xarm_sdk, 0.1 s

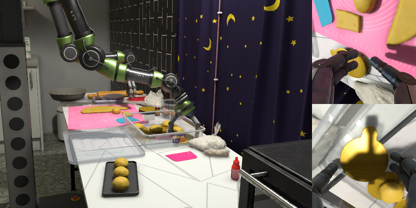R 567 -415 780, 0 0 -100, -76 65 0, 94, tips 0 -57 145, 12 54 147, -12 54 147. L 509 184 836, 2 -46 -89, -3 89 -46, 20, tips 0 20 146, 12 -18 146, -12 -18 146. Base. Camera -53 -1649 1232, 36 91 -22, 93 -36 1
right.set_servo_cartesian([567.4, -415.3, 780.3, -179.8, -0.1, -130.2])
right.set_gripper_position(633)
right.move_thumb(0.0, -56.8, 145.1)
right.move_index(11.5, 54.1, 147.1)
right.move_middle(-11.5, 54.3, 147.0)
left.set_servo_cartesian([509.1, 183.8, 836.4, -152.9, 0.3, -178.2])
left.set_gripper_position(136)
left.move_thumb(0.0, 19.6, 146.0)
left.move_index(11.5, -17.6, 146.5)
left.move_middle(-11.5, -17.6, 146.5)
base.move(0.0, 0.0, 0.0)

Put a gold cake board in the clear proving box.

right.set_servo_cartesian([568.0, -409.0, 817.8, -179.8, -0.1, -129.7])
right.set_gripper_position(680)
right.move_thumb(0.0, -60.7, 145.1)
right.move_index(11.5, 58.4, 147.2)
right.move_middle(-11.5, 58.9, 147.0)
left.set_servo_cartesian([509.1, 184.0, 836.4, -152.9, 0.2, -178.3])
left.set_gripper_position(137)
left.move_thumb(0.0, 19.4, 146.0)
left.move_index(11.5, -17.5, 146.4)
left.move_middle(-11.5, -17.5, 146.4)
base.move(-0.1, 0.0, 0.0)
